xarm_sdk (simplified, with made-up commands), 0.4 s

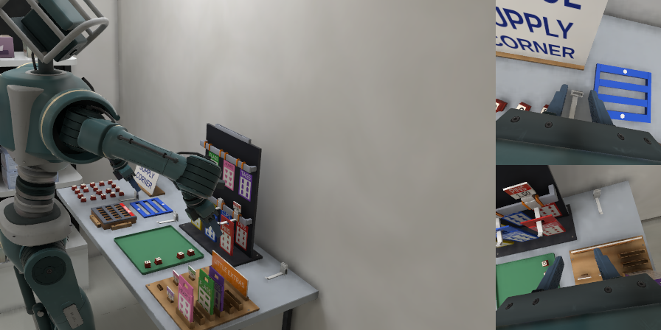R 441 -215 167, 48 -1 -88, 0 -100 1, 57. L 470 459 49, 50 -4 -87, -7 -100 0, 40. Base. Camera -289 -1354 866, 56 76 -34, 82 -57 7
right.set_servo_cartesian([440.9, -215.0, 167.2, 179.7, -28.7, 0.0])
right.set_gripper_position(442)
left.set_servo_cartesian([470.3, 459.1, 48.9, 179.9, -30.1, -3.9])
left.set_gripper_position(307)
base.move(0.0, 0.0, 0.0)

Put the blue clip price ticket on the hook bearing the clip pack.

right.set_servo_cartesian([387.4, -265.7, 96.6, 179.9, -29.8, -0.2])
left.set_servo_cartesian([470.4, 459.2, 48.9, 180.0, -30.0, -3.9])
base.move(0.1, 0.0, 0.0)
